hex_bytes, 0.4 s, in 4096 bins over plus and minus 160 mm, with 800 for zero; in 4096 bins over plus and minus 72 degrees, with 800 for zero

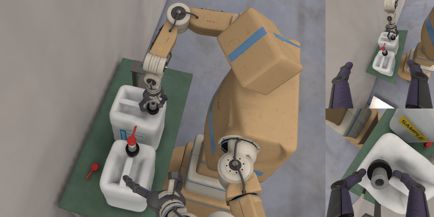R 6 1168 710, 0 100 0, -93 0 -36, 65, tips 0 -41 146, 0 40 146. L 9 796 258, -28 64 71, 96 25 15, 126, tips 0 75 146, 0 -74 147. Base. Camera 2072, 4 86 51, 100 -4 0

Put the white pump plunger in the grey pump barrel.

7697BF5E079884C84A98080084C8018007B88017FA8007FB800800800000800800800800800800800800800
